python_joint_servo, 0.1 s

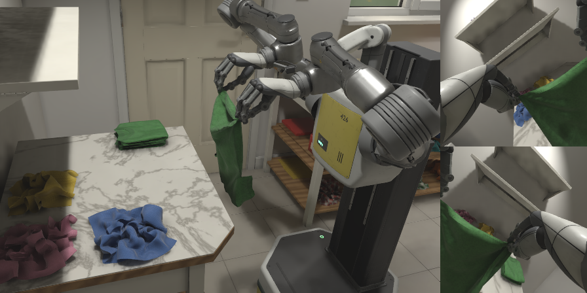R joints 121 65 -65 137 -113 103 -81, 471 -113 1052, 56 -4 -83, 82 -6 56, 0, tips 18 48 132, 25 63 135, 6 61 134, -11 58 131. L joints 112 65 -57 136 -117 98 -89, 487 92 1053, 56 -4 -83, -82 5 -56, 0, tips 18 -48 133, 25 -61 136, 6 -56 133, -11 -54 131. Torso joints 478. Base. Camera 843 914 1457, -30 -82 -49, -95 31 5
right.servo_j([2.104, 1.128, -1.135, 2.400, -1.971, 1.796, -1.416])
right.gripper.move(0.000)
right.move_thumb(0.018, 0.048, 0.132)
right.move_index(0.025, 0.063, 0.135)
right.move_middle(0.006, 0.061, 0.134)
right.move_ring(-0.011, 0.058, 0.131)
left.servo_j([1.958, 1.130, -1.002, 2.374, -2.041, 1.704, -1.561])
left.gripper.move(0.000)
left.move_thumb(0.018, -0.048, 0.133)
left.move_index(0.025, -0.061, 0.136)
left.move_middle(0.006, -0.056, 0.133)
left.move_ring(-0.011, -0.054, 0.131)
torso.move(0.478)
base.move(0.000, 0.000, 0.000)

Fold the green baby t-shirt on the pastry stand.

right.servo_j([2.058, 1.130, -1.153, 2.376, -1.985, 1.759, -1.438])
right.move_thumb(0.019, 0.060, 0.127)
right.move_index(0.023, 0.052, 0.131)
right.move_middle(0.006, 0.058, 0.133)
left.servo_j([1.919, 1.121, -1.024, 2.349, -2.058, 1.675, -1.579])
left.move_thumb(0.019, -0.061, 0.127)
left.move_index(0.023, -0.049, 0.131)
left.move_middle(0.006, -0.054, 0.132)
